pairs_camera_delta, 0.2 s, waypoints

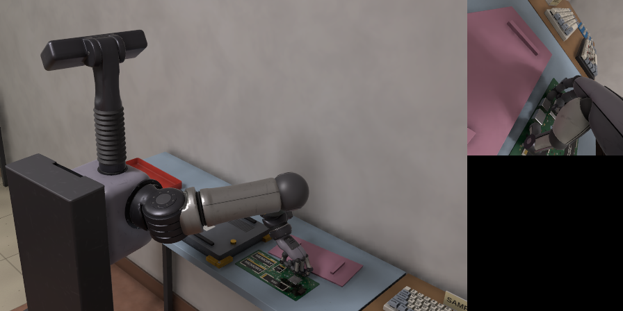R 175 332 1632, -3 90 43, 71 32 -63, 29, tips 13 11 90, 13 67 92, 5 37 63, -8 34 56. Base. Camera 991, 3 -90 -43

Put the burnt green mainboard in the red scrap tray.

position x=+0 y=+2 z=+0 grip=+1 thumb thumb_x=+0 thumb_y=+0 thumb_z=+0 index index_x=+0 index_y=+0 index_z=+0 middle middle_x=+0 middle_y=+0 middle_z=+0 ring ring_x=+0 ring_y=+0 ring_z=-1
